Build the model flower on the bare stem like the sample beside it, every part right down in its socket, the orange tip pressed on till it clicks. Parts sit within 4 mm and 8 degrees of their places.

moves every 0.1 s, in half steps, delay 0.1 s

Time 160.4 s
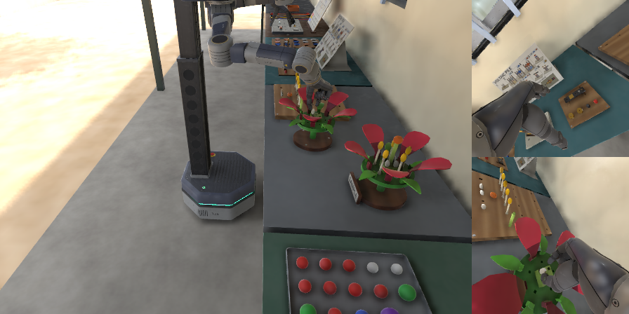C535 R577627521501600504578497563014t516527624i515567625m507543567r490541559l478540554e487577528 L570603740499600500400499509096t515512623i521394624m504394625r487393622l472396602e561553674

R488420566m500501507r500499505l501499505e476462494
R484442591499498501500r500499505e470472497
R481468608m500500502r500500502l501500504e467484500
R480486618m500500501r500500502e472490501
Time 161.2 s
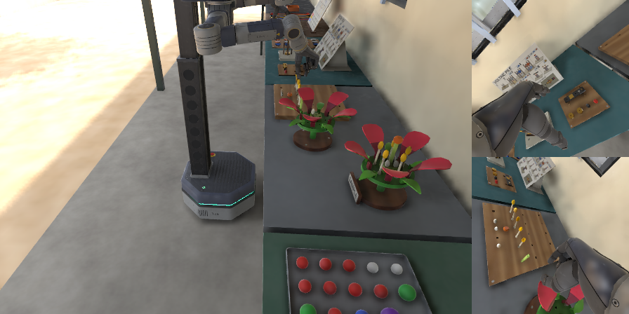C535 R570615561500600501578499563015t516526624i515567625m507544574r490540566l479539560e476569527 L570603740499600500400499509096t515512623i521394624m504394625r487393622l472396602e561554674

R480554618500498500500e523512499
R482572620e541518500
R480584618
R479588620500500500500
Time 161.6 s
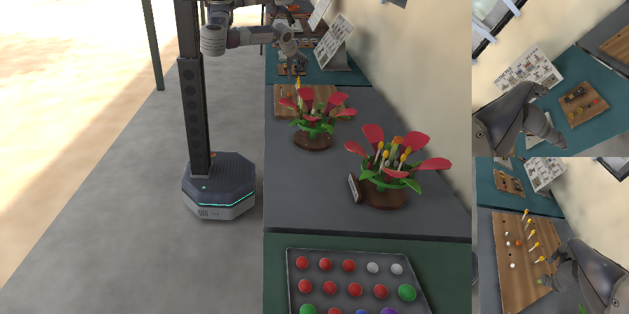C535 R566628587500600501577500564015t516526624i515567625m507544574r490540566l479539560e481571527 L570603740500600500400500509096t515512623i521394624m504394625r487393622l472396602e561553674

R479588617
R481588608499500499500
R485586595
R488578568499500499500
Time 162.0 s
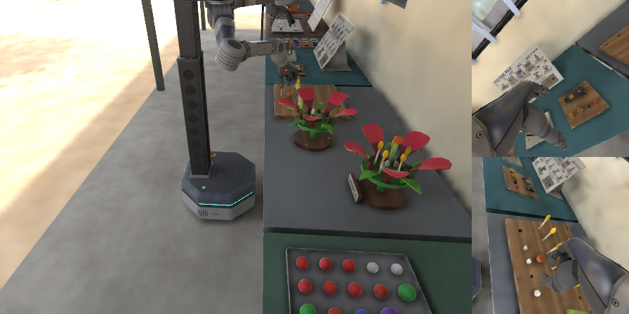C535 R562648611499600501577500564015t516526624i515567625m507544574r490540566l479539560e495584530 L570603740499600500400499509096t515512623i521394624m504394625r487393622l472396602e561553674

R491566539
R495544514
R499522501
hold
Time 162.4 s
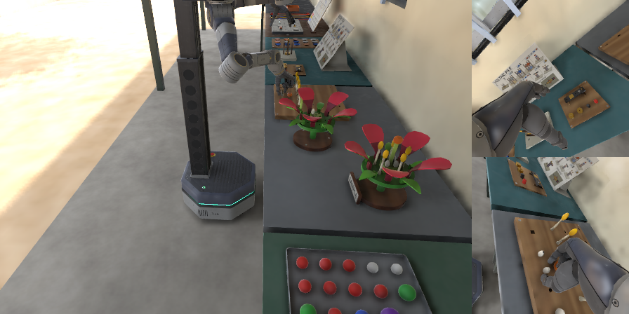C535 R561660619500600500577500564015t516526624i515567625m507544574r490540566l479539560e498599537 L570603740499600500400499509096t515512623i521394624m504394625r487393622l472396602e561553674

hold
hold
R499500501
hold
hold
R497498500
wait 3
